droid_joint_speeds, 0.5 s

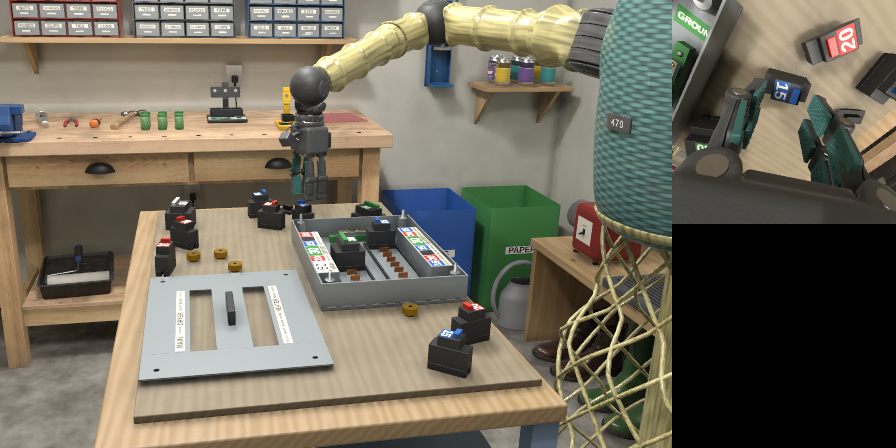R joints 107 78 59 113 -93 -75 21, 614 -493 101, 1 0 -100, 24 -97 0, 48. Torso joints 749. Base. Camera 1054 1020 528, -30 -90 -31, -95 31 2

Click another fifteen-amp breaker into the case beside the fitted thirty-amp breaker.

[-0.05, -0.03, -0.06, -0.03, -0.04, 0.09, -0.05, 0.57, 0.000, 0.000, 0.000, 0.000]
